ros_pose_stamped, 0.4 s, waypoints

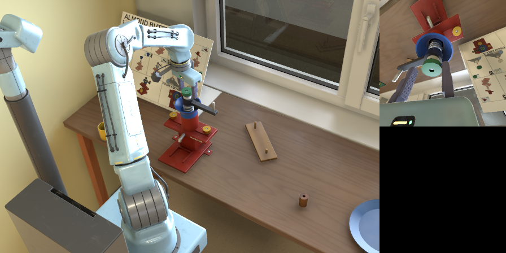R 520 208 263, 0 0 -100, 20 98 0, 53. Camera -475 -620 1295, 56 46 -68, 58 -81 -7
pose: {position: {x: 0.5199, y: 0.2080, z: 0.2630}, orientation: {x: 0.101, y: 0.995, z: 0.002, w: 0.000}}
gripper: {position: 0.0528}

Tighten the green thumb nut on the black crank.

pose: {position: {x: 0.5015, y: 0.2037, z: 0.2629}, orientation: {x: -0.359, y: 0.933, z: 0.002, w: -0.001}}
